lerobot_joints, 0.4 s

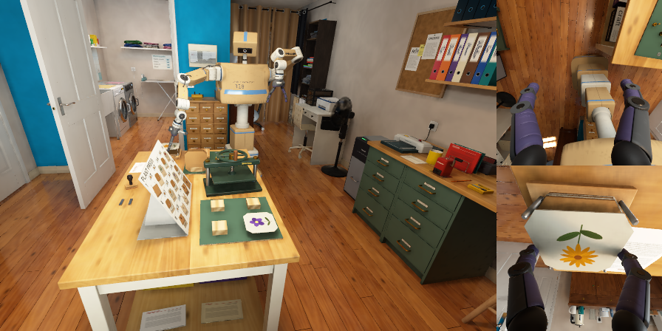R joints 80 56 -122 62 -59 -8 110, 336 -635 876, -8 -37 -93, 99 -15 -2, 125, tips 0 -73 146, 0 69 146. L joints 124 10 -105 90 -82 33 -102, 389 128 1183, 0 0 -100, 0 -100 0, 126, tips 0 75 146, 0 -74 147. Torso joints 617. Base. Camera 1983 -663 1464, -85 32 -41, 33 94 5
{"right_j1.pos": 79.8, "right_j2.pos": 56.3, "right_j3.pos": -122.1, "right_j4.pos": 62.4, "right_j5.pos": -59.1, "right_j6.pos": -8.1, "right_j7.pos": 110.3, "right_grip.pos": 99, "right_thumb_x.pos": 0.0, "right_thumb_y.pos": -73.0, "right_thumb_z.pos": 146.4, "right_index_x.pos": 0.0, "right_index_y.pos": 68.5, "right_index_z.pos": 146.3, "left_j1.pos": 124.0, "left_j2.pos": 10.3, "left_j3.pos": -104.7, "left_j4.pos": 90.1, "left_j5.pos": -82.1, "left_j6.pos": 33.1, "left_j7.pos": -102.2, "left_grip.pos": 100, "left_thumb_x.pos": 0.0, "left_thumb_y.pos": 74.6, "left_thumb_z.pos": 146.0, "left_index_x.pos": 0.0, "left_index_y.pos": -74.1, "left_index_z.pos": 146.5, "t1.pos": 616.6, "forward.pos": 0.0, "left.pos": 0.0, "turn_left.pos": 0.0}

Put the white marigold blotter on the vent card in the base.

{"right_j1.pos": 74.0, "right_j2.pos": 52.3, "right_j3.pos": -122.9, "right_j4.pos": 55.6, "right_j5.pos": -53.8, "right_j6.pos": -5.5, "right_j7.pos": 110.2, "right_grip.pos": 88, "right_thumb_x.pos": 0.0, "right_thumb_y.pos": -70.0, "right_thumb_z.pos": 147.4, "right_index_x.pos": 0.0, "right_index_y.pos": 64.5, "right_index_z.pos": 147.3, "left_j1.pos": 124.1, "left_j2.pos": 10.3, "left_j3.pos": -104.7, "left_j4.pos": 90.1, "left_j5.pos": -82.1, "left_j6.pos": 33.1, "left_j7.pos": -102.2, "left_grip.pos": 100, "left_thumb_x.pos": 0.0, "left_thumb_y.pos": 74.6, "left_thumb_z.pos": 146.0, "left_index_x.pos": 0.0, "left_index_y.pos": -74.1, "left_index_z.pos": 146.5, "t1.pos": 616.2, "forward.pos": 0.0, "left.pos": 0.0, "turn_left.pos": 0.0}
